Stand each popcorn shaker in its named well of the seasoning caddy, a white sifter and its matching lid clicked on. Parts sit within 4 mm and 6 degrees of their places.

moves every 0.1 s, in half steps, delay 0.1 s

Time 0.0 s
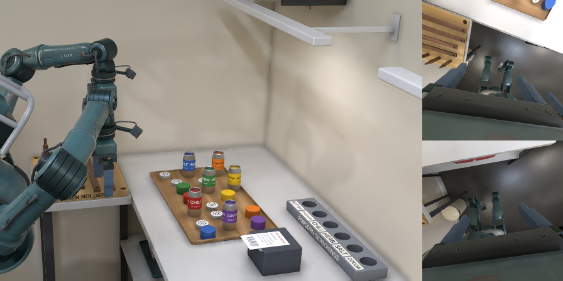C520 R440668624501600501536501407110e430629552 L431654699501600500536499407110e364619726

hold
R500496500 L500496500
R500488500e500488500 L500488500e500488500
R500478500e500476500 L500478500e500476500
R500468500e500464500 L500468500e500464500
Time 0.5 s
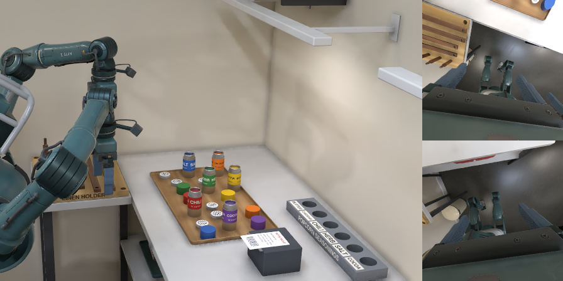C520 R440666624500600501536501407110e430628552 L432652699501600500536499407110e364618726

R500458500e500460500 L500458500e500460500
R500448500e500456502 L500448500e502456498
R500448500e500456502 L500446500e502456498
R500452500e500456500 L500452500e500456498
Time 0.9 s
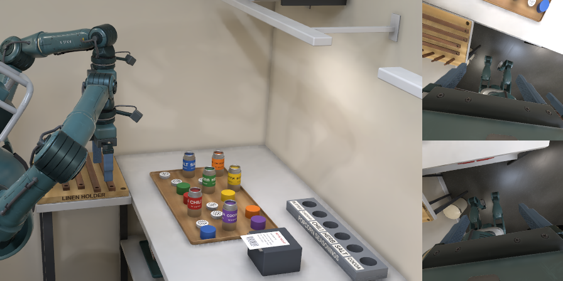C520 R440657624501600501536501407110e430620552 L431642699501600500536499407110e364610726

R500458500e500456500 L500458500e500458500
R500458500e500458500 L500460500e500458500
R500460500e500458500 L500460500e500458502
R500460500e500458500 L500460500e500458500
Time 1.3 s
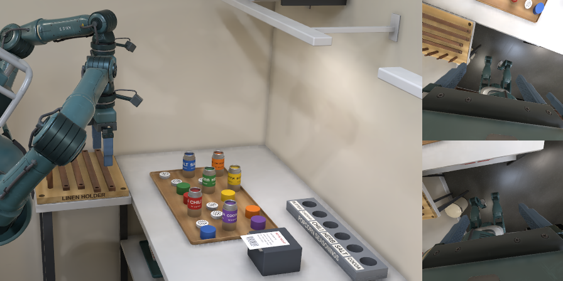C520 R440647624501600501536501407110e430611552 L431633699501600500536499407110e365601725

R500458500e500458500 L500458500e500458500
R500456500e500458500 L500456500e500458500
R500460500e500458500 L500458500e500458500
R500462500e500458500 L500462500e500458500
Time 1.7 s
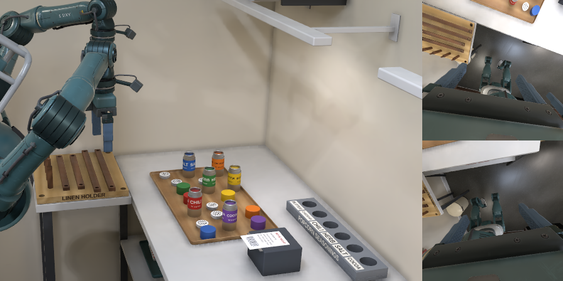C520 R440637624501600501536501407110e430600552 L431622699501600500536499407110e365589725

R500456500e500458500 L500458500e500458500
R500456500e500458500 L500458500e500458500
R498460500e500458500 L500458500e500458500
R500460500e500458500 L500458500e500458500
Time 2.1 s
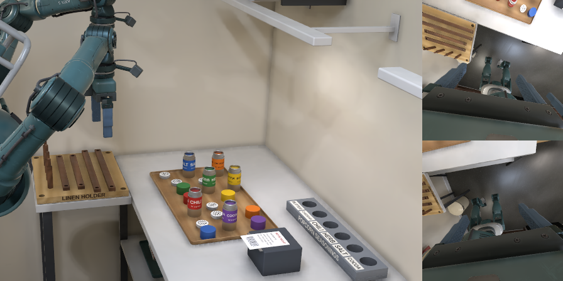C520 R440628624501600501536501407110e430591552 L431614699501600500536499407110e365580725

R500458500e500458500 L500458500e500458500
R500460500e500458500 L500462500e500458500
R500468500e502460498 L500468500e498460502
R500478500e502468498 L500478500e498466504
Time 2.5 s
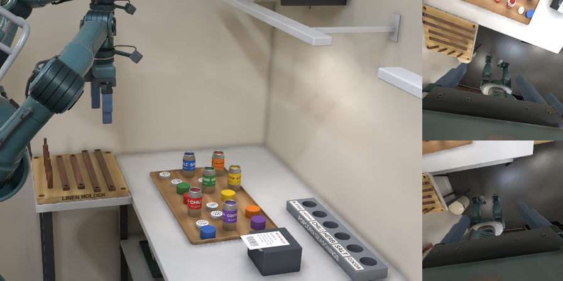C520 R440621624501600501536501407110e430584552 L431606699501600500536499407110e364574725

R500490500 L500490500
hold
hold
hold
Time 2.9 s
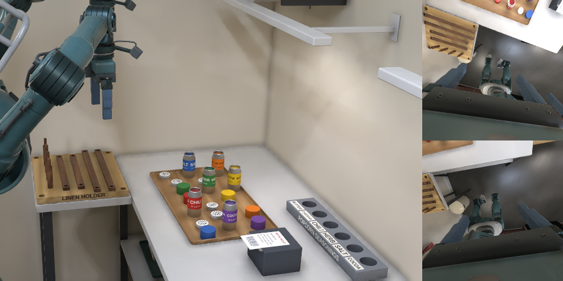C520 R440619624500600501536501407110e430580552 L432604699501600500536499407110e364569726

hold
B500500501
B502499507
B506497517
B510495528
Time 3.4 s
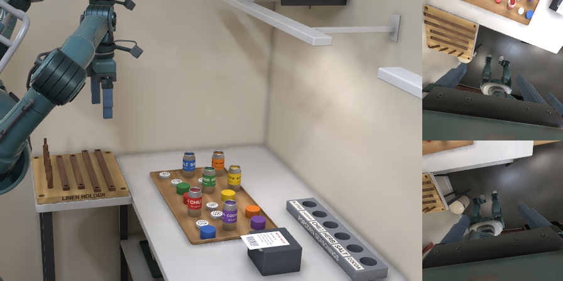C520 R440619625501600501537501407110e431580553 L431604700501600500537499407110e364569726

B513494538
B515493547
B518492555
B521490562
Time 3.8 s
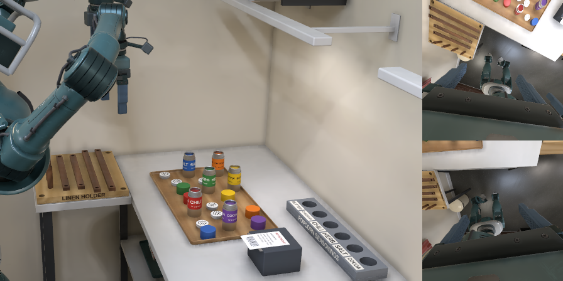C520 R448619637500600501550501413110e450580565 L428604710501600500550499413110e357569726

B523489569
B525489574
B526489579
B527489580
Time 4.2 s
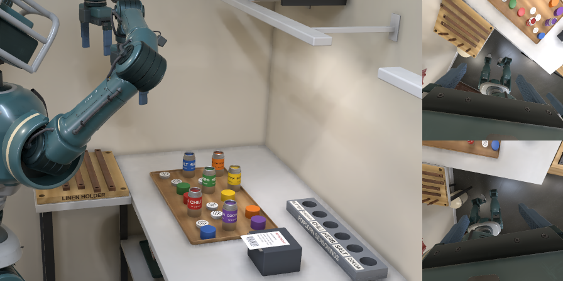C520 R455619655500600501565501424110e467580581 L422604722501600500565499424110e351569725

B528488582
B528488582
B527488581
B526489578
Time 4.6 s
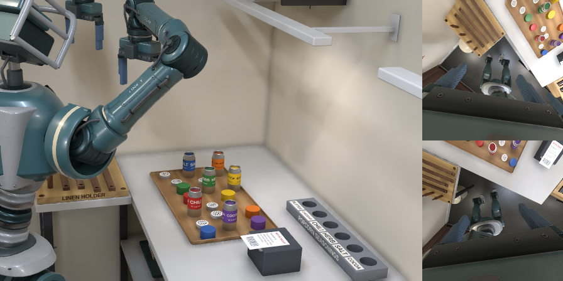C520 R459619679500600501581501442110e489580610 L411604737501600500582499442110e341569722

B525489574
B523490569
B520491562
B518492555
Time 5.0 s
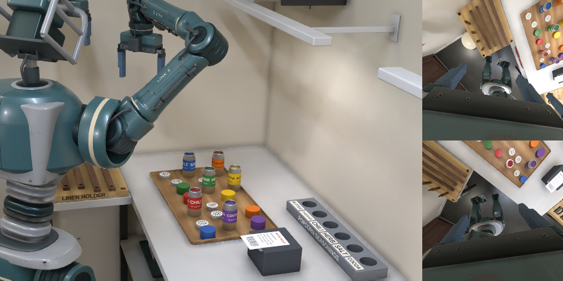C520 R458619701500600501592501461110e502580640 L398604747501600500592499461110e333569718

B516493547
B513494538
B509495528
B505497518
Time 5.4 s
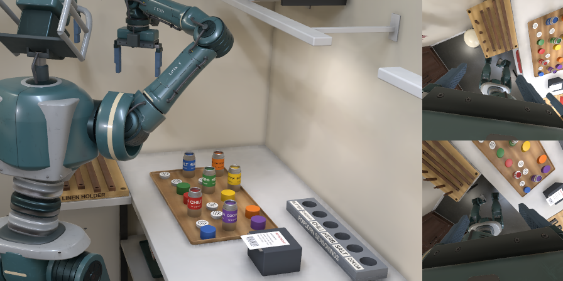C520 R454619714500600501596501473110e506580662 L389604752501600500596499473110e328569714

hold
hold
hold
hold
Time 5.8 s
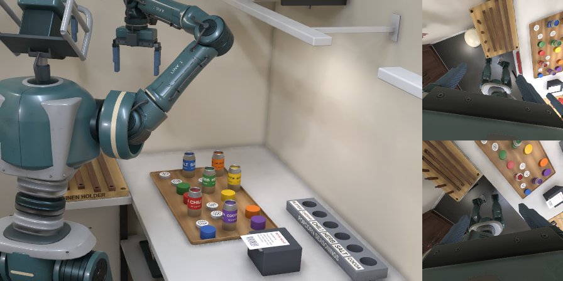C520 R454619716500600501597501475110e507580666 L388604752501600501597499476110e327569712

hold
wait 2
R500500504
R500502514
R501506530502500502500
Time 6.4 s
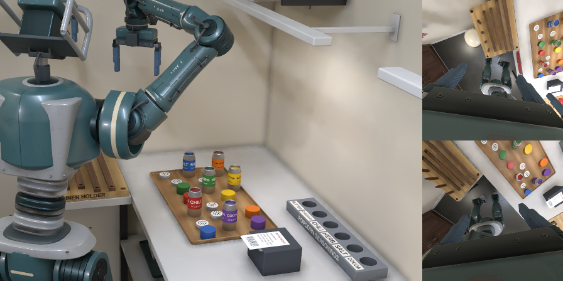C520 R454619716500600501597501475110e507580667 L388604752501600501597499475110e327569712

R502510546504500502500e501514532
R504516562504502502500e500522546
R507524576504502504500e498526554
R507532590504502504500e496534560
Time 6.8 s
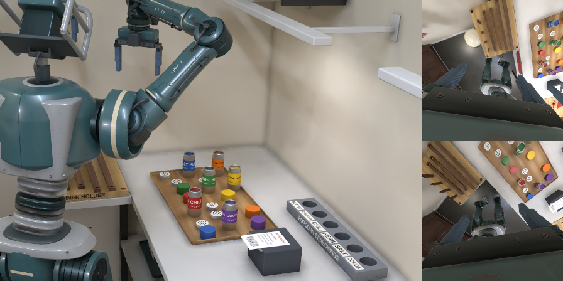C520 R454620725498600503597502475110e506582673 L388604752501600501597499475110e327569712

R507542598506504504500e494542566
R511554604506506504500e494552570
R516566608504506504500e492560572
R518580605504506502500e490568570
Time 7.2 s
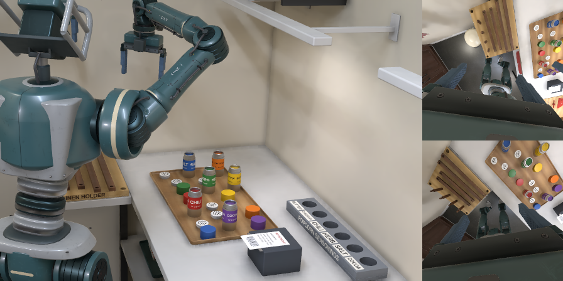C520 R456629745496600506596506472110e505591687 L388604752501600501597499475110e327569712

R519592601504508502500e488576566
R523604593502510500500e488584560
R527612583500510500500e486586555
R526618569498510498500e484588549
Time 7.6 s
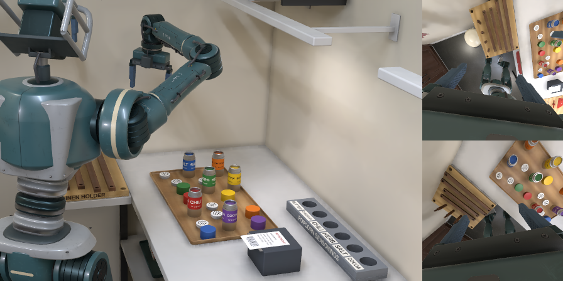C520 R461651769495600507594507466110e502612704 L388604752501600501597499476110e327570712

R526618555496510498500e483584539
R523616541496508496500e483582531
R523608529496508496500e485574523
R519596519496506496500e486560514
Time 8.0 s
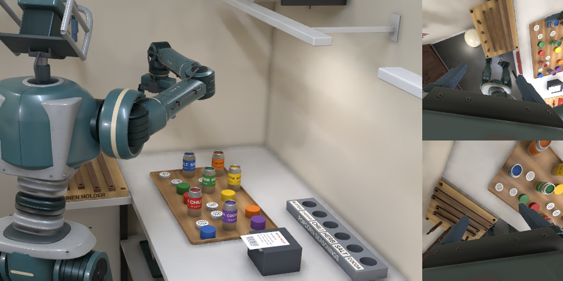C520 R466672779497600504592504460110e499625710 L388604752501600501597499475110e327569712

R516580511496506496500e490548510
R512560506496504496500e490542504
R508538502
R504518500
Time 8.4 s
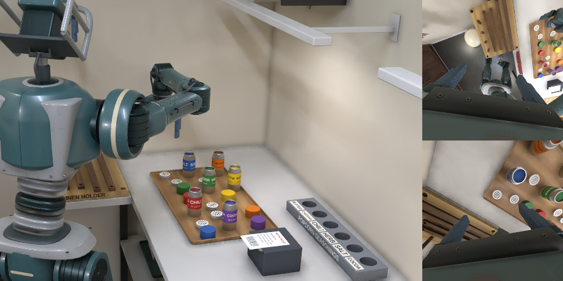C520 R470690782500600500590501456110e496636712 L388604752501600501597499475110e327569712

hold
hold
R500500500
hold
R500508500502502498460
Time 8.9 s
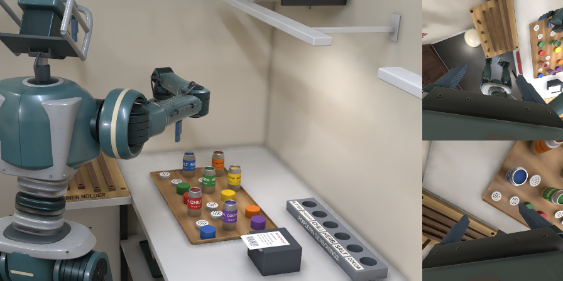C520 R470692782500600500590500456110e496638712 L388604752501600501597499475110e327569712

R500524500510502496460
R502548500520500491460
R504568500528500485460
R500570500528500485463
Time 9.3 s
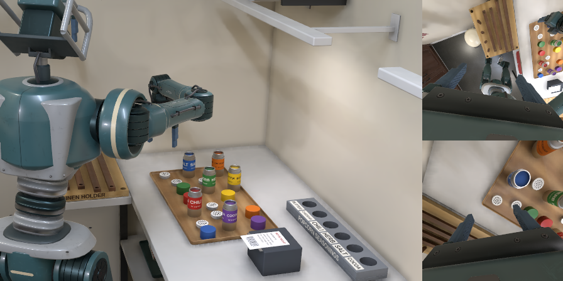C520 R471699782505599510590500456082e499640710 L388604752501600501597499475110e327569712

R498556502524500489500
R500534502516500493500
R500514500
hold
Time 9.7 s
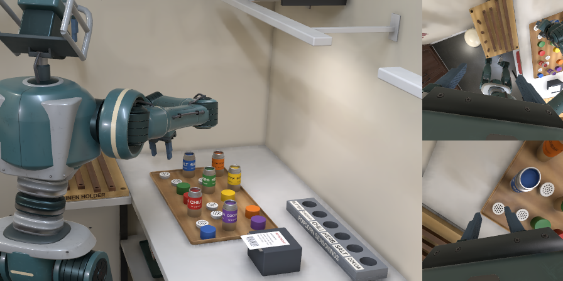C520 R471710783512596524590500455050e503645707 L388604752501600501597499476110e327569712

hold
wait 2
R508512498
R516528493
R518546489
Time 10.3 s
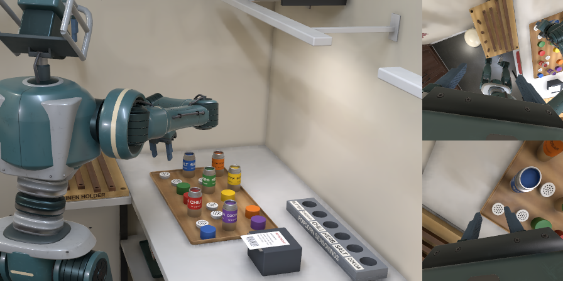C520 R472711782512596524589500455050e503645707 L388604752501600501597499475110e327569712

R512554492
R506554496
R500548498
R498534500
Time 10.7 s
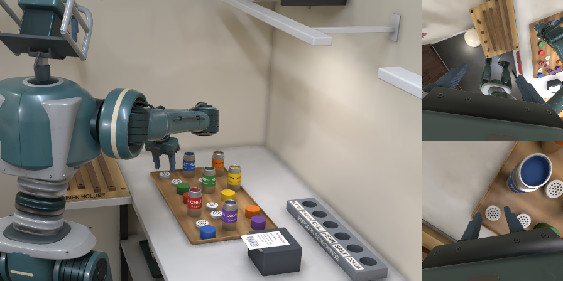C520 R474722781512596524589500455050e503650705 L388604752501600501597499475110e327569712

R500522500500500500460
R500510500500500500460
R500506500500500500460
R500502500500500500460
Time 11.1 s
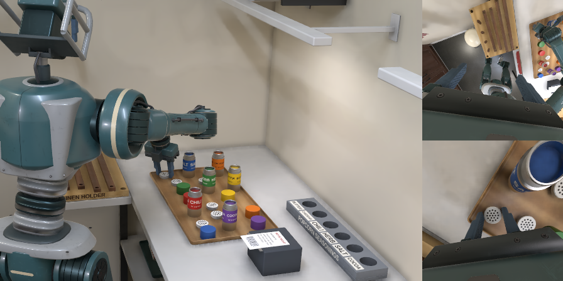C520 R474726781512596524589500455037e502653705 L388604752501600501597499475110e327569712

hold
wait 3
R502484500500502500500
R504460500500506500500
R510428504500510500500
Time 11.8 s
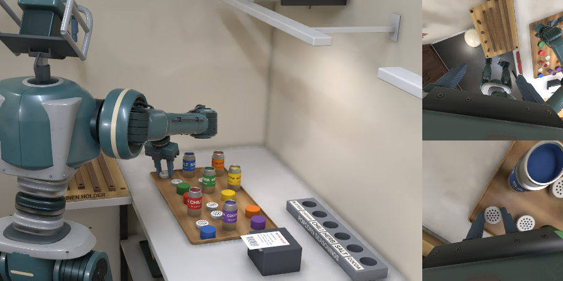C520 R474724781513596524589500454036e502652705 L388604752501600501597499475110e327569712

R518406503500512500500
R536400507500514500500
R556408510500514500500
R581430515500514500500
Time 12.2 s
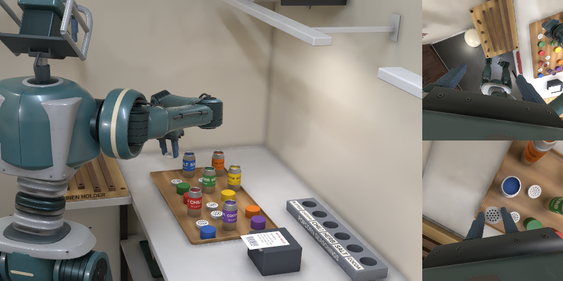C520 R480705782515596523584500446036e506644704 L388604752501600501597499475110e327569712

R597454521500514500500
R607476526500514500500
R611490530500514500500
R607502530500514498500
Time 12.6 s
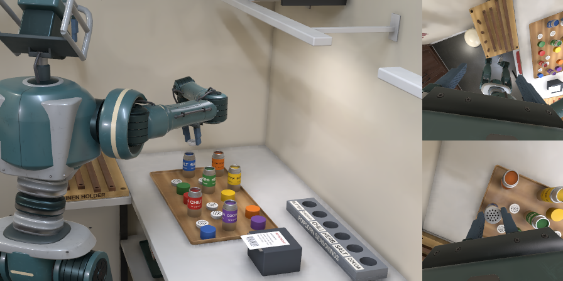C520 R501696786516596521578500438036e509639702 L388604752501600501597499475110e327569712

R599508529500514498500
R577508523500512498500
R553506516500508500500
R524504509
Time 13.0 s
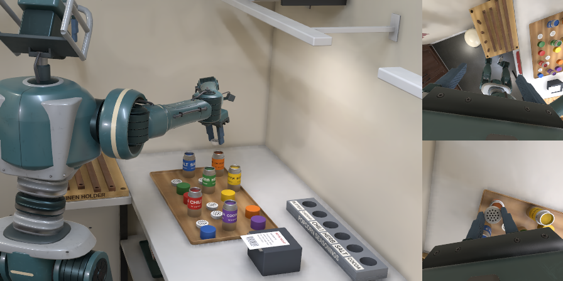C520 R519697792518596519572500431036e505640706 L388604752501600501597499475110e327569712

hold
R500500500502500498500
hold
hold
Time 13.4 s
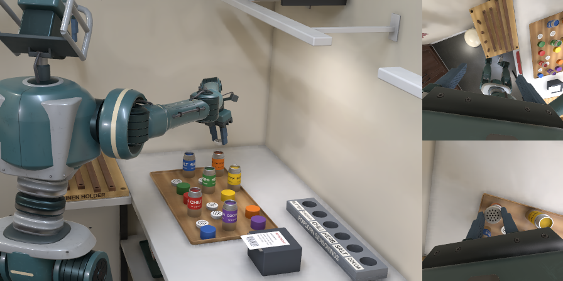C520 R522697792519596520572500430036e503640707 L388604752501600501597499475110e327569712

hold
R498510498
R498520494
R500528492
R500528492
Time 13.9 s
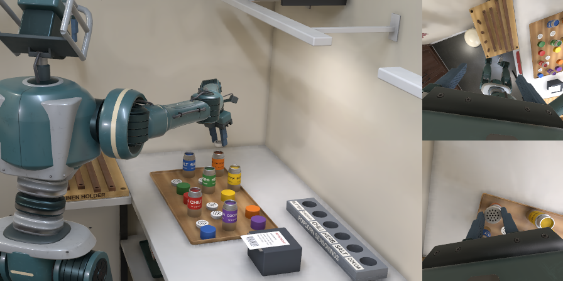C520 R521699792519596520572500430036e504641706 L388604752501600501597499475110e327569712

R500528494
R500526498
R500528500
R500528500
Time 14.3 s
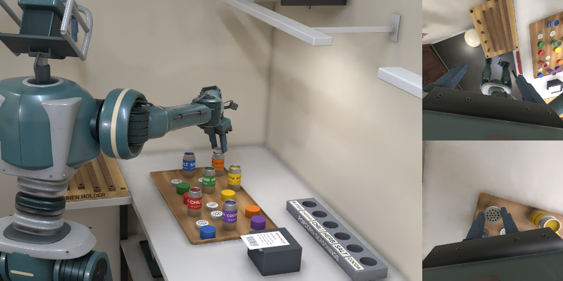C520 R521705791519596520572500430036e504644706 L388604752501600501597499475110e327569712

R500530498
R500538498
hold
R500538498496500502500
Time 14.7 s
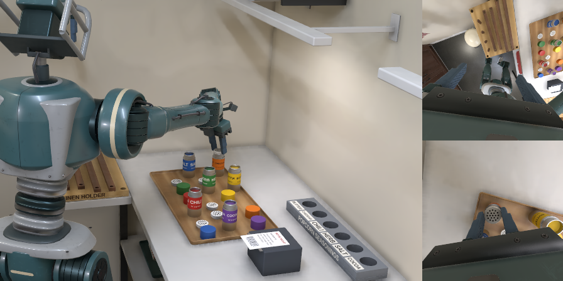C520 R521706791520596521572501430036e504645706 L387604751501600501597499475110e327569712

hold
hold
R500546498
R500554496
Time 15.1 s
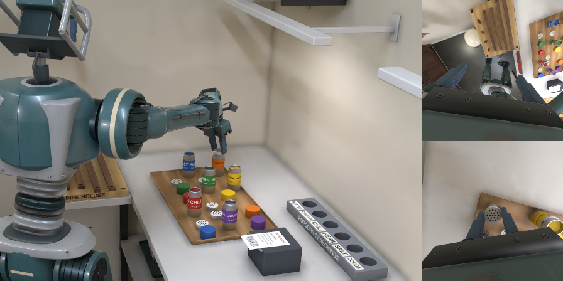C520 R521706791520596521571501430036e504645706 L387604751501600501597499475110e327569712

R500554496
hold
hold
hold
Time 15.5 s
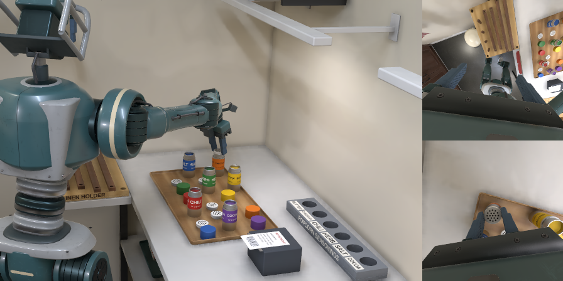C520 R521706791521595521571500430037e504645706 L387604751501600501597499475110e327569712

R500532498
R500514498
R500506500
R500502500498500502522
R500500498
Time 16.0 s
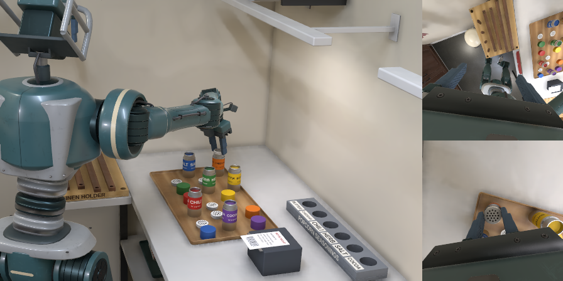C520 R521706791520596520571500430037e504644706 L388604752501600501597499476110e327570712

R500500500
hold
hold
hold
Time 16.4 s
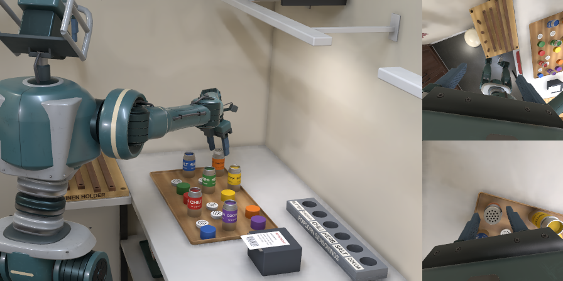C520 R521706791519596520571500430059e504644706 L388604752501600501597499475110e327569712

R500482496
R504466486
R515454459
R524456431
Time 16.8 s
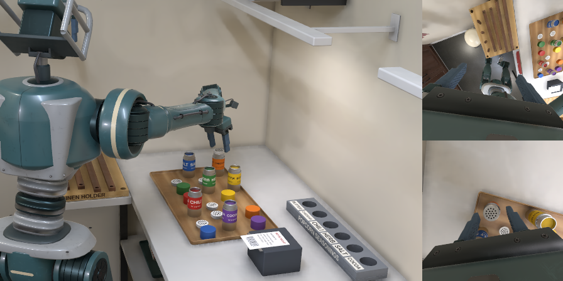C520 R522702788519596520571500430059e506643704 L388604752501600501597499475110e327569712

R533468409
R535486397
R536496393
R536502391
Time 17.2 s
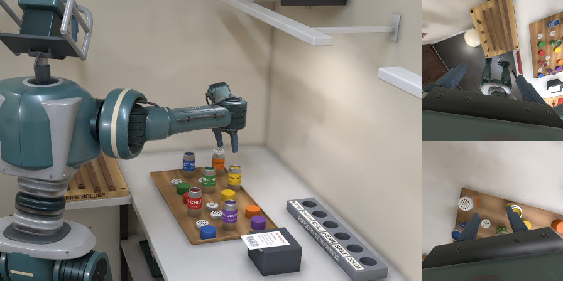C520 R529696766519596520571500430059e525638681 L388604752501600500597499475110e327569712

R534508391
R534516393
R534526393
R535534395
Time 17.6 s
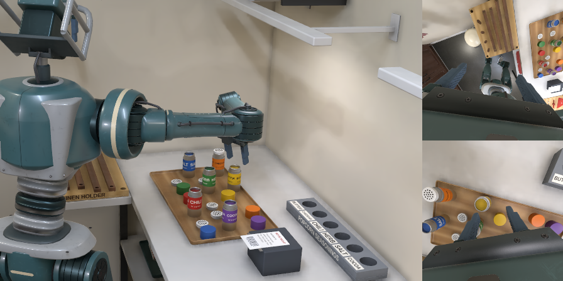C520 R535698746519596520571500430059e531638664 L388604752501600500597499475110e327569712

R535540399
R533544403
R531544405
R529544411
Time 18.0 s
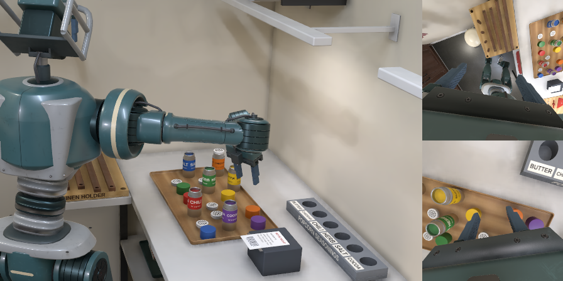C520 R543708722519596520571500430059e533638639 L388604752501600500597499475110e327569712

R522534433
R515522455
R505512476
R502504492
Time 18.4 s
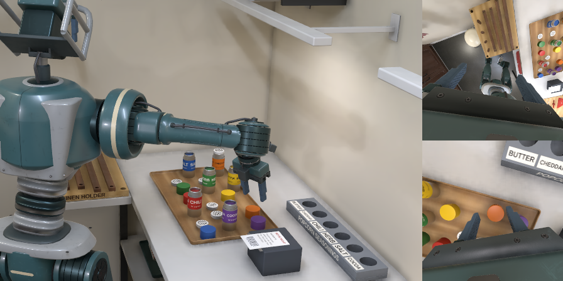C520 R546714711519596520571500430059e532636630 L388604752501600501597499476110e327569712

hold
hold
hold
R496514498
R494528494
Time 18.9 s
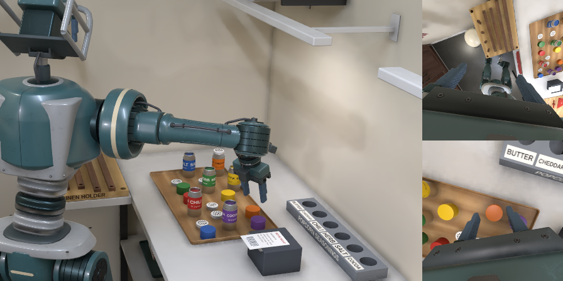C520 R546714711519596520571500430059e532636630 L388604752501600501597499475110e327569712

R494542492
R494546494
R496542496
R498530498500498498460
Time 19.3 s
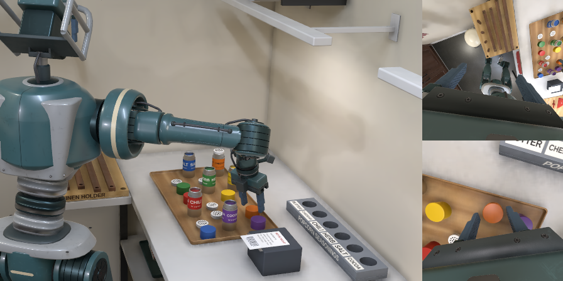C520 R545723710519596519571500430059e532637632 L388604752501600501597499475110e327569712

R500516500500500500460
R500506500500500500460
R500502500500500500490
R500502500500500500490
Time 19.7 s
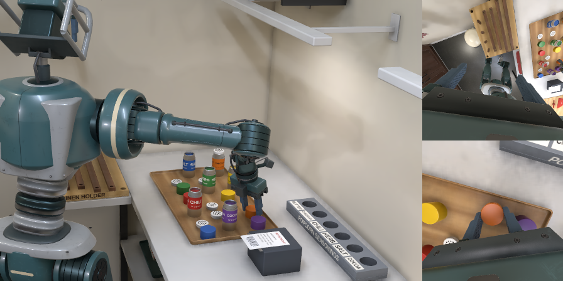C520 R545725710519596519572500430046e532638633 L388604752501600501597499475110e327569712

R500502500500500500490
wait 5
R500486502
R498466506
R495442520
R489426538
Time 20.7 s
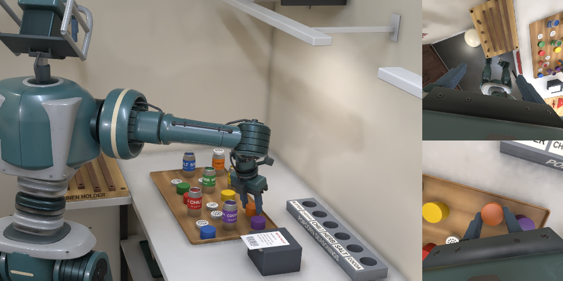C520 R544722710519596519572500430045e532638633 L388604752501600501597499475110e327569712

R484426559
R479434577
R475448589e507502578
R473460595e503496588
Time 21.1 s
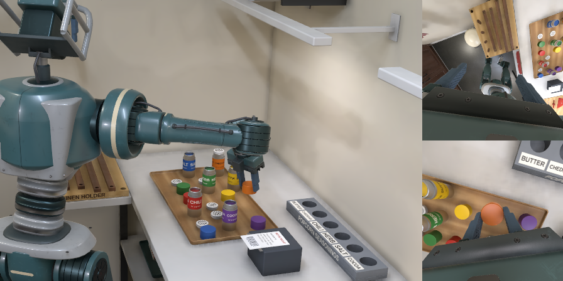C520 R541706724519596519572500430045e533638643 L388604752501600501597499475110e327569712

R473468599e495502596
R471474599e489504598
R469480599
R469482603
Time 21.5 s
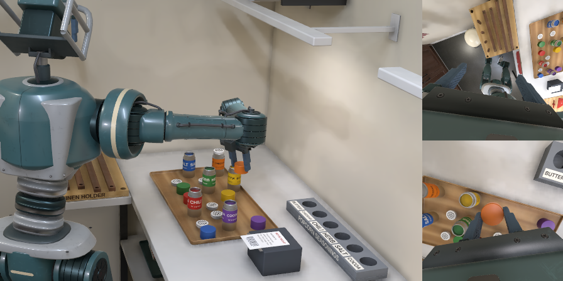C520 R536700742519596519572500430045e532638659 L388604752501600501597499476110e327569712

R469484601
R469484603
R471486603
R471488601
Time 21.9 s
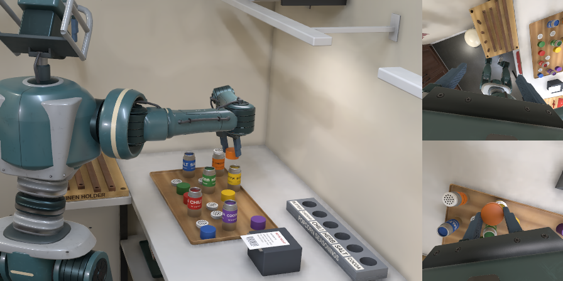C520 R529696767519596519572500430045e523638685 L388604752501600501597499475110e327569712

R471490597
R473494591
R480496569
R488498546
